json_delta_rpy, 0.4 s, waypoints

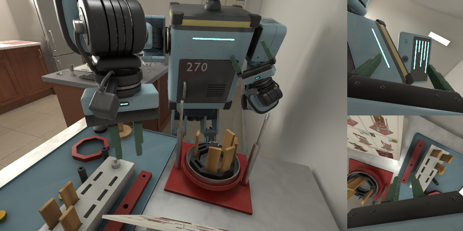R 597 -274 1114, 3 1 -100, 23 -97 0, 26. L 193 113 1234, -18 -58 79, 57 59 56, 110. Base. Camera 850 -213 1337, -86 7 -50, 7 100 3

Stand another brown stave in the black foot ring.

{"right": {"position": {"x": 32.0, "y": -94.6, "z": -41.5}, "rotation": {"roll": 2.6, "pitch": -10.1, "yaw": -26.6}}, "left": {"position": {"x": 0.2, "y": -0.2, "z": -0.5}, "rotation": {"roll": 0.0, "pitch": 0.1, "yaw": 0.0}}, "base": {"forward": -0.1, "left": -0.2, "turn_left": 0.0}}
